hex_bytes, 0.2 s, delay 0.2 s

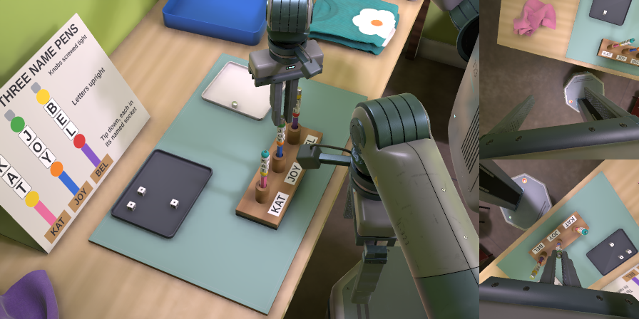R 84 903 862, 0 100 0, -96 0 -29, 14. L 166 766 466, 0 100 0, 3 0 100, 128. Base. Camera 1098, 0 77 64, 100 0 0

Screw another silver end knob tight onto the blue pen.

8008008007F67FC69EEAD800800800800800800000800800800
